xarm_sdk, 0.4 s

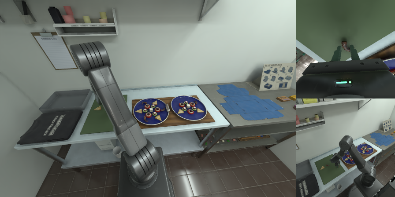R 472 185 47, 0 0 -100, 83 -56 0, 28. Base. Head -7 42. Camera -85 -9 718, 74 -9 -67, -12 -99 0
arm.set_servo_cartesian([472.2, 185.2, 47.2, 179.9, 0.0, 55.6])
arm.set_gripper_position(219)
base.move(0.0, 0.0, 0.0)
head.move(-6.9, 42.0)

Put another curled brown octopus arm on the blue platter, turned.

arm.set_servo_cartesian([470.8, 184.9, 36.7, 179.9, 0.1, 56.1])
head.move(-6.8, 42.0)
